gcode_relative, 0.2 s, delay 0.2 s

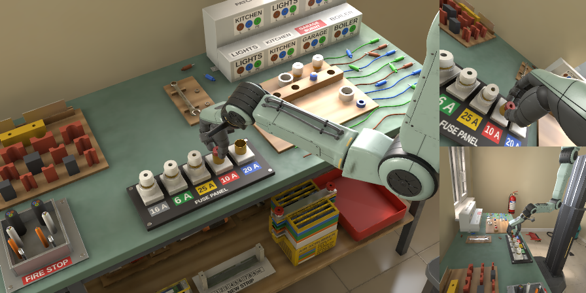R 520 176 73, 0 0 -100, 100 -1 0, 18, tips 19 38 149, 31 74 150, 8 74 149, -13 52 68. Base. Camera -283 536 975, 64 -29 -71, -47 -88 -6

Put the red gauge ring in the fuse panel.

G91 G1 X0.0 Y0.1 Z0.6 A0.0 B0.0 C0.0 S20.8
M100 (index) 0.1 1.3 0.1
M100 (middle) 0.0 1.1 -0.1
